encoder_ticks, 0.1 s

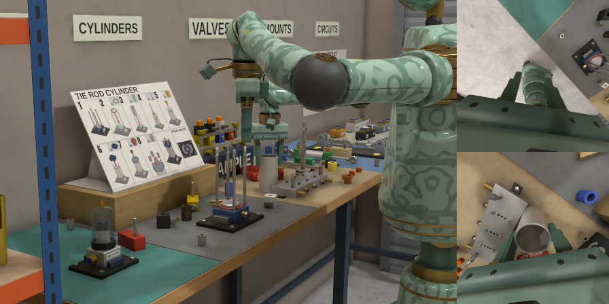R joints 60 52 -59 89 106 -112 -50, 496 -348 97, 0 0 -100, 89 46 0, 58. L joints 93 56 -73 113 143 -132 120, 426 264 286, 1 0 -100, 24 -97 1, 44. Torso joints 385. Base. Camera 134 1518 506, 25 -95 -20, -97 -26 0
2735,2638,1375,3057,3254,771,1484,58,3111,2680,1216,3328,3679,549,3409,44,385,0,0,2048

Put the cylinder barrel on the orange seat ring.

2744,2642,1374,3064,3266,761,1493,48,3111,2681,1217,3328,3679,549,3409,44,385,0,0,2048
